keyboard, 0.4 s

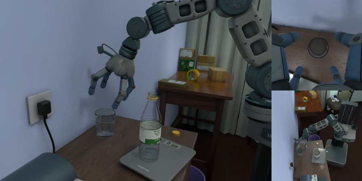R -89 234 752, -38 92 11, 82 28 50, 117, tips 0 -68 158, 68 0 158, 0 68 158, -68 0 158. Camera 404, 1 28 96, 100 -4 0

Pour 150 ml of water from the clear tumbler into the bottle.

> a10 f19 w11
